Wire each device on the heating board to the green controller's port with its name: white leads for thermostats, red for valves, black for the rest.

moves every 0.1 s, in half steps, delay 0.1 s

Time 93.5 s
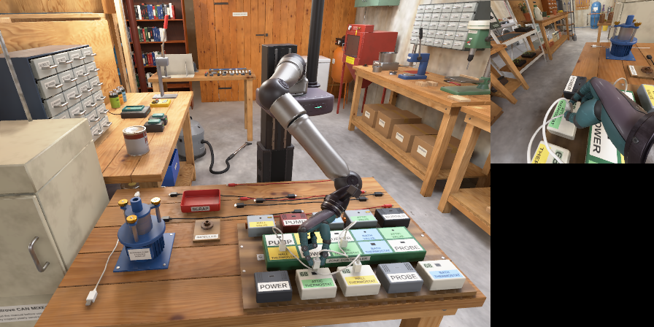C528 R544647390500575434400497497006t514532625i515560626m507545564r490543557l478542552e522558477

R499512502
R499516502
Rt500511497i502489497
R501512503t500512497i502487496
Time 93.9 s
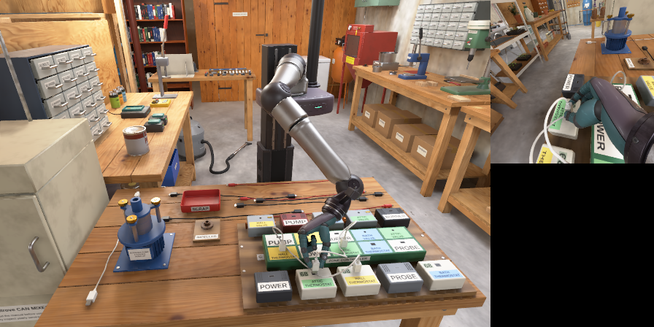C528 R544648390498572431400500503005t515532625i516560626m507545564r490543557l478542552e523561476

Rt499513496i502486495m500500499r500500499
Rt500515496i502484495
Rt500516495i503483494
Rt501518494i503481493l500500499
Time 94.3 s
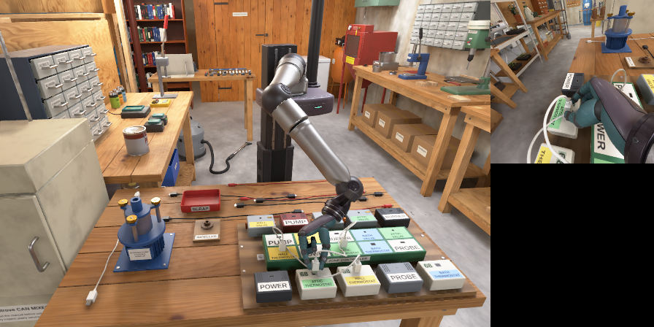C528 R544650390498572431400500503005t515533625i516560626m507545563r490543557l478542552e523562476

hold
Ri503482493
hold
hold
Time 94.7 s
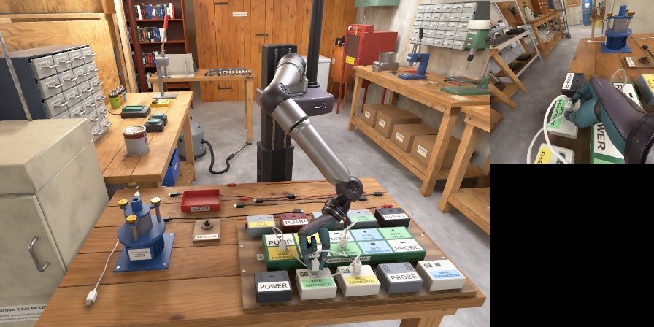C528 R544650390498572431400500503004t515533625i516560626m507545563r490543556l478542551e523562476

hold
hold
hold
hold
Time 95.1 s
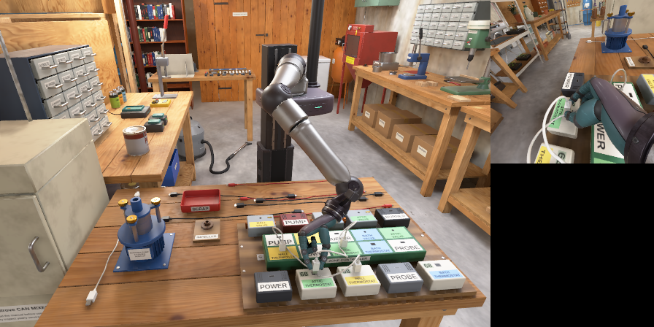C528 R544650390498572431400500503004t514533624i518560626m507545563r490543556l478542551e523562476

R499494502
R499488502
R499484502
R497482501t503515496i501484495
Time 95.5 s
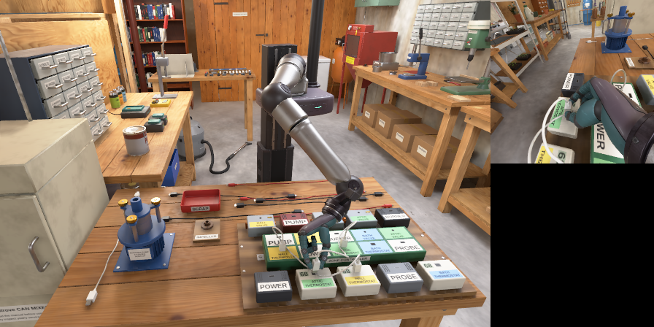C528 R544649390498573431400500503004t513533624i518560626m507545563r490543556l478542551e523561476

R487484495t503510498i499489497
R475486486t503509498i499491497
R477490487i500490497m500500501l501500501
Rr500500501
